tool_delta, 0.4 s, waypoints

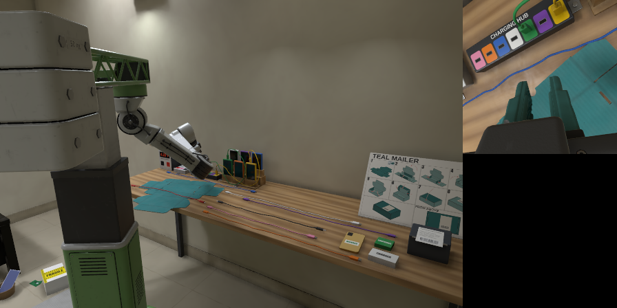R -215 484 1773, 21 89 41, 61 21 -77, 23. Base. Camera 626, -1 25 97, 100 3 0

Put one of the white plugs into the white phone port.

R465590453503469544500
